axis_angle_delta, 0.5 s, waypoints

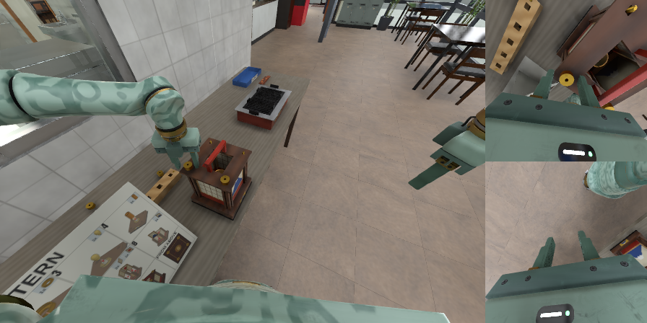R 352 -366 1131, 1 -1 -100, -50 86 -1, 46. L 425 202 1030, -1 -1 -100, 14 -99 0, 46. Base. Camera 127 6 1417, 64 5 -77, 8 -100 0

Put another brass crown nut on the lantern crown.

right position: 0.0 0.0 0.0; rotation: 0.37 -0.88 0.29 0.9
left position: -0.5 2.7 3.2; rotation: 0.00 -0.01 1.00 5.4
base: 0.0 0.0 0.0
